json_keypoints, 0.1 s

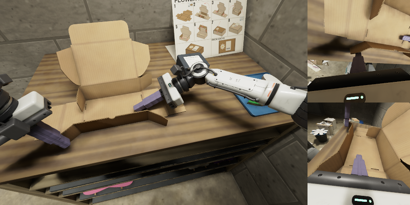R 478 40 839, -16 86 -48, 98 19 2, 0. L 335 251 871, 2 -26 -96, 49 -84 24, 0. Base. Head -3 50. Camera 144 -4 1264, 64 -3 -76, -5 -100 0
{"right": {"points": [496.7, -63.1, 896.9, 468.1, 38.3, 838.6, 487.7, 42.0, 839.0]}, "left": {"points": [332.2, 282.9, 986.3, 339.9, 242.9, 873.0, 330.2, 259.7, 868.1]}, "base": [0.0, 0.0, 0.000], "head": [-0.053, 0.873]}

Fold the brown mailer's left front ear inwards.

{"right": {"points": [494.5, -63.6, 876.1, 464.8, 34.1, 812.4, 484.7, 38.0, 812.3]}, "left": {"points": [360.5, 298.2, 970.3, 367.9, 262.8, 855.4, 358.3, 280.0, 851.2]}, "base": [0.1, 0.0, 0.000], "head": [-0.051, 0.872]}
